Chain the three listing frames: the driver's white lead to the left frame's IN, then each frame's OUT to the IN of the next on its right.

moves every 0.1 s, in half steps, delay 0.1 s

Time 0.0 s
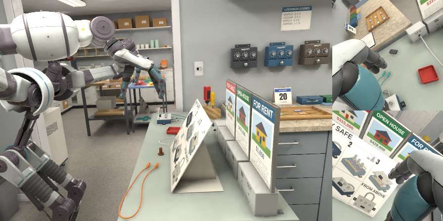C514 R474538466501600500600499499119t521486652i530630654m506630655e343493417 L465545633500600500400500501119t522514652i530370654m506370654e396537731

hold
R508500505t500503501i500497501m500496500
R523502512500500504500t500507501i500493501m500493500
R548502523500500506500t500510501i500490501m500490500
R573504533501500510500t500511500i500489500m500489500
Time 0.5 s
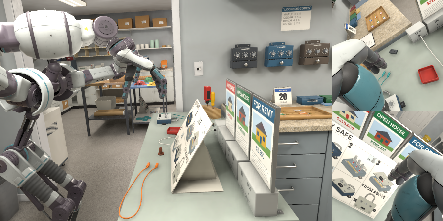C514 R476538467499600501600501499113t521491653i530624655m506625654e345491419 L465545633500600500400500501119t522514652i530370654m506370654e396537730

R591504543501500512500t500510500i500490500m500489500
R600506547499500514500t500510500i500490500m500489500
R604508547499500512500t500511500i500490500m500489500
R605510544501500512500t500511500i500490500m500489500
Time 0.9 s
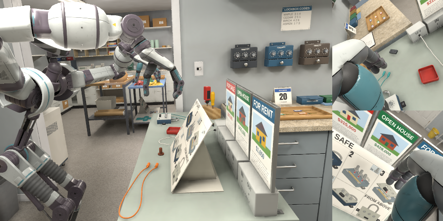C514 R494539476490599501599510499087t521504653i530611655m506611654e364478431 L465545633500600500400500501119t522514652i530370654m506370654e396537730

R605516542501500514500t500512500i500490500m500489500
R604520545501502516500t500511500i500489500m500489500
R604526547499502514500t500510500i500489500m500489500e622524579
R602528549497502514500t500509500i500489500m500489500e621554571
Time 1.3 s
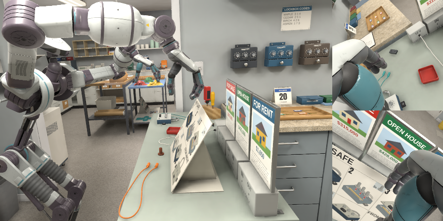C514 R515542485478598502598522499059t521518653i530598655m506598655e389475448 L465545633500600500400500501119t522514652i530370654m506370654e396537730

R595530543497502514500t500509500i500489500m500489500e617574566
R583530536499504512500t500509500i500494500m500495500e603578561
R564522529499504510500t500499500m500499500e580570552
R546516523498502506500t501508498i500492498m500496499e561572534
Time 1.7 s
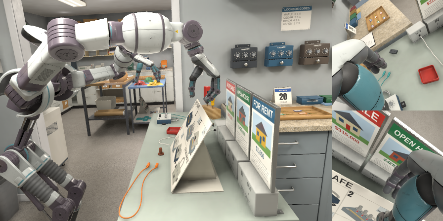C514 R533548493468595501595532497038t521528653i530586655m506587655e413488462 L465545633500600500400500501119t522514652i530370654m506370654e396537730

R525508512t499500500i500499500m500498500e537558511
R510504503500500500500t500501500i500499500m500499500e516532501
Rt500510498i500495499m500497499
R498498498t500500501i500501500m500501500
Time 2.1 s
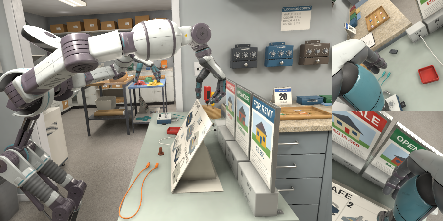C514 R538550495466594502594534496035t521529653i530584655m506585654e421499466 L465545633500600500400500501119t522514652i530370654m506370654e396537730

Rt500504500i500499500m500498500
R500504500t500496501i500505501m500501501
R502518502
R502534504i500502500m500501500
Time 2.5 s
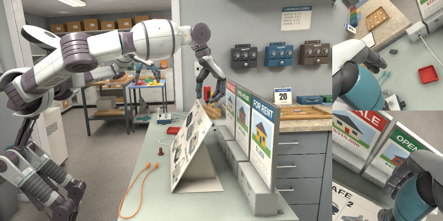C514 R538550495466594501594534496031t521533653i530584655m506584654e421499466 L465545633500600500400500501119t522514652i530370654m506370654e396537731

R498550506500498500500
R494556504
R488556503
R488546501500500500500
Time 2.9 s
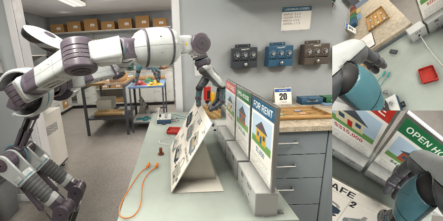C514 R537560496466594501594534497033t521531653i530585654m506585654e421502464 L465545633500600500400500501119t522514652i530370654m506370654e396537731

R488532501
R492520501
R496510500
hold
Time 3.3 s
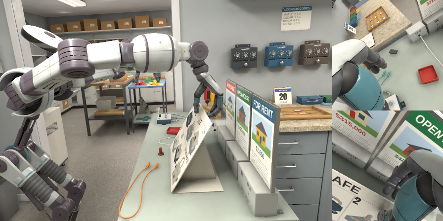C514 R535566496466594501594534497033t521531653i530585654m506585654e420504461 L465545633500600500400500501119t522514652i530370654m506370654e396537731

hold
hold
Rt500503500i500497500m500496500
Rt500504500i500496500m500495500
Rt500504500i500496500
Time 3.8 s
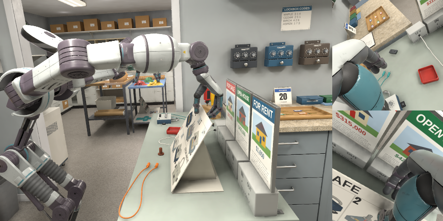C514 R535566496466594501594534497030t522533653i530583654m506583654e420504461 L465545633500600500400500501119t522514652i530370654m506370654e396537731

Rt500504500i500495500m500495500
Ri500496500m500495500
Rt500503500i500495500m500495500
Rt500503500i500495500m500495500
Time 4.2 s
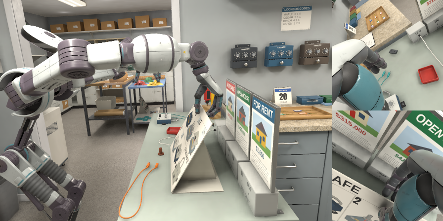C514 R535566496466594501594534497020t522537653i530578654m506577654e420504461 L465545633500600500400500501119t522514652i530370654m506370654e396537731

Rt500499500i500495500m500495500
Ri500495500m500495500
Ri500495500m500495500
Ri500495500m500495500
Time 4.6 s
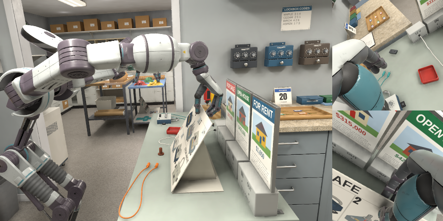C514 R535566496466594501594534497015t522537653i530572655m506571655e420504461 L465545633500600500400500501119t522514652i530370654m506370654e396537731

Ri500495500m500495500
Ri500495500m500496500
Rt500506499i500497499m500499499
Rt501518496i500490496m500496498
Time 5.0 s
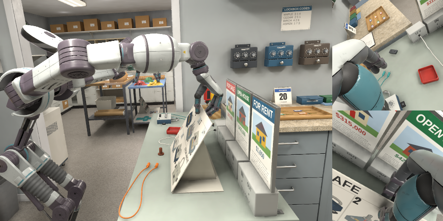C514 R535566496466594501594534497009t522536653i530566655m506565655e420504461 L465545633500600500400500501119t522514652i530370654m506370654e396537731

Rt500503500i500499500m500499500
Rt501509498i500495498m500497499
Rt502519493i499487494m501494497
Rt504531487i499480490m501490494
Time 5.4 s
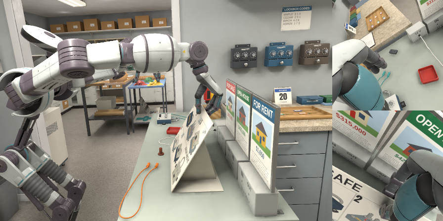C514 R535566496466594501594534497000t522542652i530562653m506563654e420504461 L465545633500600500400500501119t522514652i530370654m506370654e396537731

hold
Rt504530488i499480491m500490495
hold
hold
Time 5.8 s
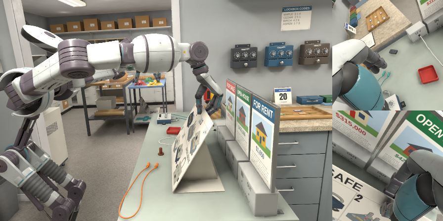C514 R535566496466594501594534497000t522544652i530561653m506562653e420504461 L465545633500600500400500501119t522514652i530370654m506370654e396537731

hold
R498500500
R490494501500500498500
R480488499500500494500
R464478499499500490500
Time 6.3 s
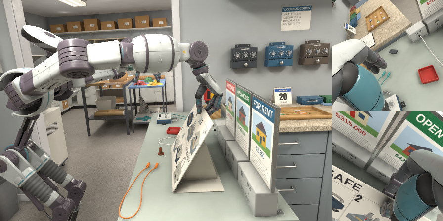C514 R535566496466594501594534497000t522544652i530561654m505562653e419504460 L465545633500600500400500501119t522514652i530370654m506370654e396537731

R450470500499500486500
R434460501501500482500
R424452502500498478500e418484422
R422452502501498480500e419488428
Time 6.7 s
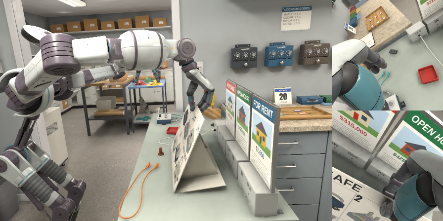C514 R526561496475597500597525497000t522544652i530560653m505562653e409499449 L465545633500600500400500501119t522514652i530370654m506370654e396537731

R430454501501500484500
R446448498501502490500
R453442491500504498500
R442442480500504502500
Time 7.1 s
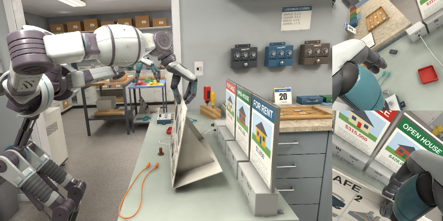C514 R512551497488599500599512497000t522544652i530560653m505562653e394497437 L465545633500600500400500501119t522514652i530370654m506370654e396537731

R426450469500506502500
R411464458500506502500e428512449
R404476453500506502500
R404488453
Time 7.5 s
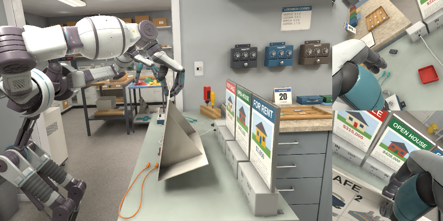C514 R498542491489599501599511493000t522544652i530560653m505562653e381496430 L465545633500600500400500501119t522514652i530370654m506370654e396537731

R404494455500504504500
R403498457500504504500
R403500457500504502500e425552455
R402504455498504502500e425560457
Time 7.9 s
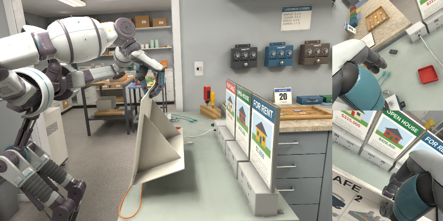C514 R479540482489599501599511490000t522544652i530560653m505562653e365503419 L465545633500600500400500501119t522514652i530370654m506370654e396537731

R402508455498504504500e429568461
R402508455500504504500e425568465
R404510455500506504500e426572469
R407510457
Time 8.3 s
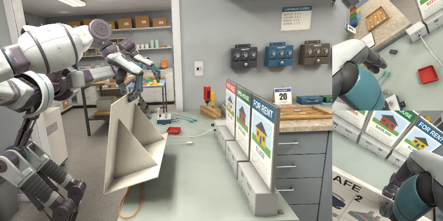C514 R459542474489599501599511487000t522544652i530560653m505562653e349517411 L465545633500600500400500501119t522514652i530370654m506370654e396537731

R409512459498504504500
R419510462500504504500
R429508465500504502500
R444506472500504502500
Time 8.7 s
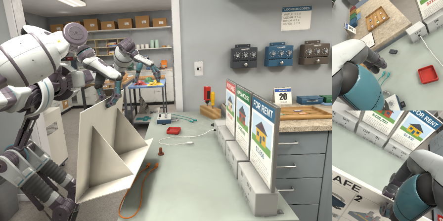C514 R440544466489599502598511484000t522544652i530560653m505562653e335533407 L465545633500600500400500501119t522514652i530370654m506370654e396537731

R454506477
R467504482498502504500
R475502488
R488500495
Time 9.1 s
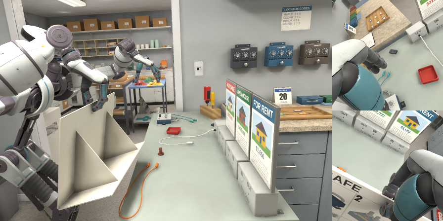C514 R430546461489599502598511482000t522544652i530560653m505562653e328544406 L465545633500600500400500501119t522514652i530370654m506370654e396537731

R496498498
hold
R500498500
Rt503531487
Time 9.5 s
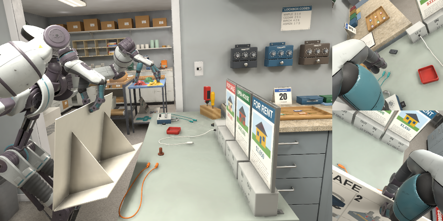C514 R429546460488599502598512482000t522544652i530560653m505562653e327545406 L465545633500600500400500501119t522514652i530370654m506370654e396537731

hold
B500497500
B501494500
B501491500
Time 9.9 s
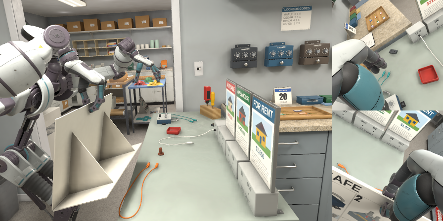C514 R429546460488599502598512482000t522544652i530560653m505562653e327545406 L465545633500600500400500501119t522514652i530370654m506370654e396537730

B502488500
B502485500
B503482500
B503479500
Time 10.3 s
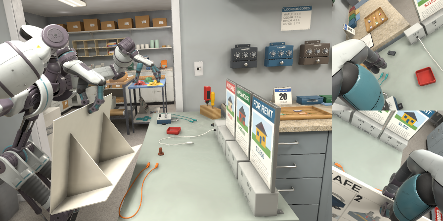C514 R429546455488599502598512482000t522544652i530560653m505562653e328545401 L466545628500600500400500501119t522514652i530370654m506370654e397537726

B504477500
B504474500
B504472500
B504469500
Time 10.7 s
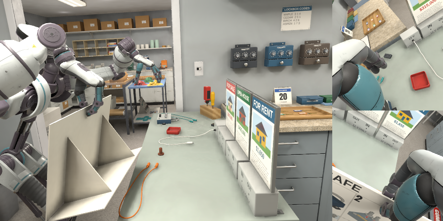C514 R431546446488599502598512482000t522544652i530560653m505562653e329545392 L467545619500600500400500501119t522514652i530370654m506370654e398537717

B505467501
B505465501
B505463500
B505462500
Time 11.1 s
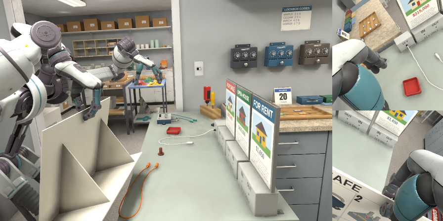C514 R433546433488599502598512482000t522544652i530560653m505562653e331545379 L468545606500600500400500500119t522514652i530370654m506370654e400537704

B506461500
B506460500
B506458500
B506457500
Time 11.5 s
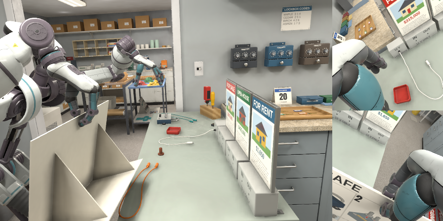C514 R435546417488599502598512482000t522544652i530560653m505562653e333545364 L471545590500600500400500501119t522514652i530370654m506370654e402537688

B506457501
B506457500
B506458500
B507458500
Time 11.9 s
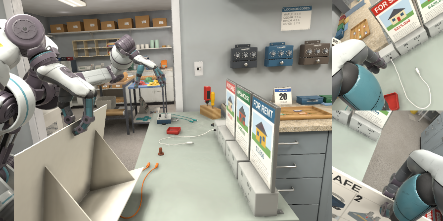C514 R437546400488599502598512482000t522544652i530560653m505562653e336545346 L473545573500600500400500500119t522514652i530370654m506370654e404537671

B507458501
B506458500
B505460500
Ri498480490m502490495 B505461500
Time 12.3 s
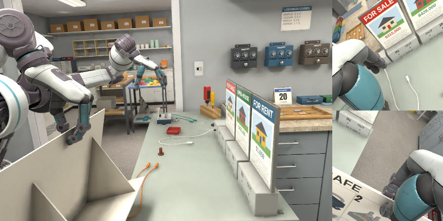C514 R440546383488599502598512482000t522544652i530560653m505562653e338545329 L475545556500600500400500500119t522514652i530370654m506370654e406537654

B506462500
B506464500
B505466500
B505468501
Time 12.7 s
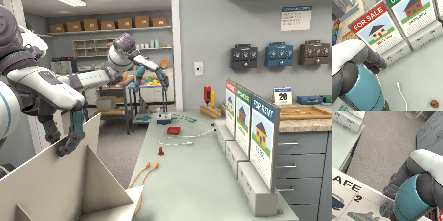C514 R441546367488599502598512482000t522544652i530560653m507562654e340545314 L477545540500600500400500500119t522514652i530370654m506370654e408537638

B504469500
B504472500
B503474500
B503477500
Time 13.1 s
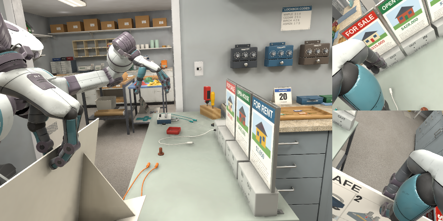C514 R443546355488599502598512482000t522544652i530560653m507562654e342545301 L479545528500600500400500500119t522514652i530370654m506370654e410537626

B503480500
B503483500
B502486500
B502489500
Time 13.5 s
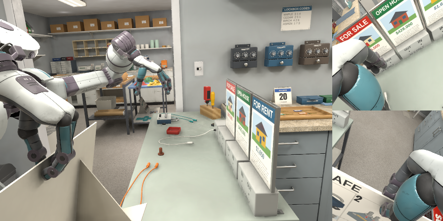C514 R444546346488599502598512482000t522544652i530560653m507562654e343545293 L480545519500600500400500500119t522514652i530370654m506370654e411537617

B501492500
B501495500
hold
hold
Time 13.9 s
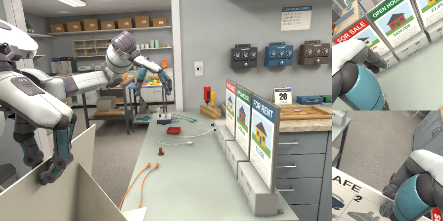C514 R445546343488599502598512482000t522544652i530560653m507562654e344545289 L481545516500600500400500500119t522514652i530370654m506370654e411537614

hold
hold
hold
hold
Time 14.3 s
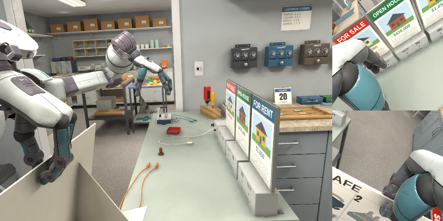C514 R445546343488599502598512482000t522544652i530560653m507562654e344545289 L481545516500600500400500500119t522514652i530370654m506370654e411537614

E510501
E533503
E560505
E574507
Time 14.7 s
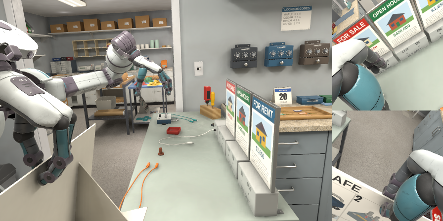C514 R445546343488599502598512482000t522544652i530560653m507562654e344545289 L481545516500600500400500500119t522514652i530370654m506370654e411537614

E564506
hold
Rt504531487
hold
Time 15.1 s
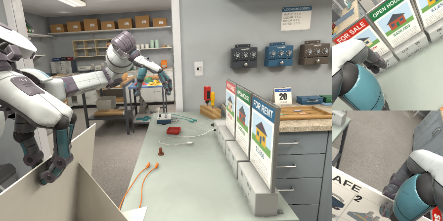C514 R445546343488599502598512482000t522544652i530560653m507562654e344545289 L481545516500600500400500500119t522514652i530370654m506370654e411537614

hold
hold
hold
hold
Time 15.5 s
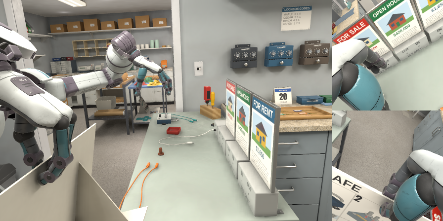C514 R445546343488599502598512482000t522544652i530560653m507562654e344545289 L481545516500600500400500500119t522514652i530370654m506370654e411537614

Lm500501500
Li498500500m500518500
Li495500500m500550485
Li493500499m502567457
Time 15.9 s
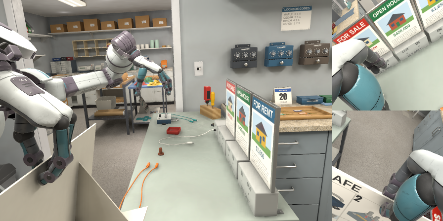C514 R445546343488599502598512482000t522544652i530560653m507562654e344545289 L481545516500600500400500500119t522514652i530370654m506374655e411537614

Li494500499m503554442
Lm503526455
hold
Lm500502493
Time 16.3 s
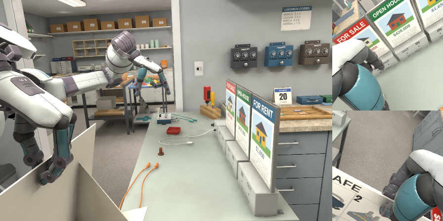C514 R445546343488599502598512482000t522544652i530560653m507562654e344545289 L481545516500600500400500500086t522514652i522371653m508444600e411537614

hold
L501504502500498500500t500497501i500510502m500500499
L504512507498492500500t500494501i500514502
L511526515498482501500t500491501i500515501
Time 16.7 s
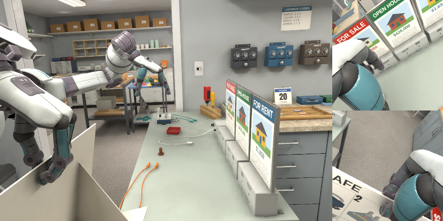C514 R445546343488599502598512482000t522544652i530560653m507562654e344545289 L481545516500600500400500500084t522513652i522373653m508446593e411537614

L516538525496474501500t499489500i499512500
L521548530495468503500t499489500i499511500
L523554533496464501500t500489500i500511496
L525556533496462501500t500489500i501511490
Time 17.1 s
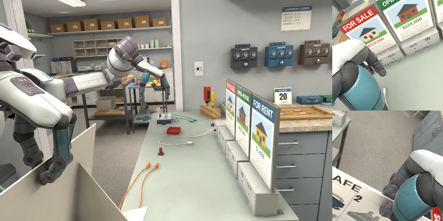C514 R445546343488599502598512482000t522544652i530560653m507562654e344545289 L484552520499600497401498484062t521501653i521391654m509446593e410540614

L524556535494460500500t500490499i502510485
L524556535494460500500t501490494i503509485e495516503
L524556535496462499500t502489486i503509490e498518501
Rt505531487 L525558533497462497500t503489482i502509496e498516501
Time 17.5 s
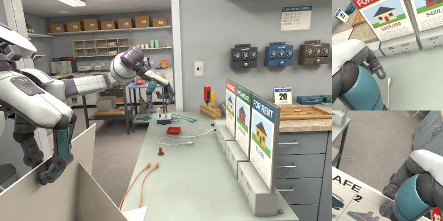C514 R445546343488599502598512482000t522544652i530560653m507562654e344545289 L489564527499600492410496458041t521488652i524406639m509446593e409544615

L527560534495462497500t501491486i501510499e498522500
L527560534495462497500t500492492i500505500
L528564536495462497500t500491498i500504500
L530566537495462495500t500491499
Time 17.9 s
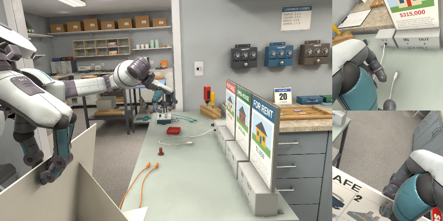C514 R445546343488599502598512482000t522544652i530560653m507562654e344545289 L494576534503599489424495435023t524475634i526417635m509446593e409548615

L529568538498462493500
L529570538498462491500t500498500
L529570538498462491500t500499500e500524498
L531572539499462489500t500499500
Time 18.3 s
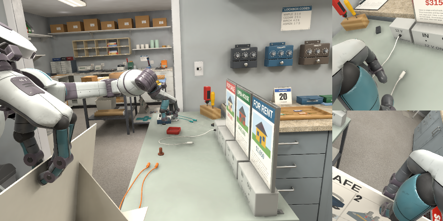C514 R445546343488599502598512482000t522544652i530560653m507562654e344545289 L501589541511599487444496418014t524466633i526418635m509446593e409555614

L533572539499462489500t501499499i501504499m500500499
L533576539499464489500t501500500i500501500m499500500
L533576539501464488500t500499500m499500500
L532574537501464488500m500500501e512528486
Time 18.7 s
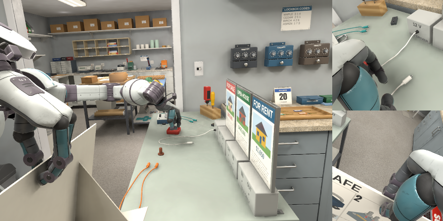C514 R445546343488599502598512482000t522544652i530560653m507562654e344545289 L508604549520597490467497406012t524465633i526421635m508446592e410561613

L528566534503468488500i500499500e515526483
L524552529502474490500
L516540519501480494500
L509524513501488496500
